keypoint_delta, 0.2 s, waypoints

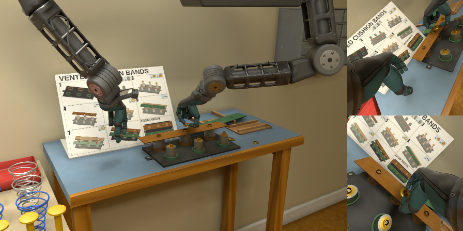R 51 421 1163, -2 100 4, -64 -4 77, 15, tips 16 24 106, 17 65 108, 6 44 70, -10 40 62. L -169 391 1001, 1 100 0, 0 0 -100, 51, tips 15 -14 125, 24 -80 125, 7 -80 125, -10 -40 66. Base. Camera 500, 0 31 95, 100 0 0

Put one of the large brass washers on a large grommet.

R450501487496500504499500495t500501500i500499499m500500500r500500501 L500500500500500505500500496t500501500i500500500m500500500r500500499 B500500500
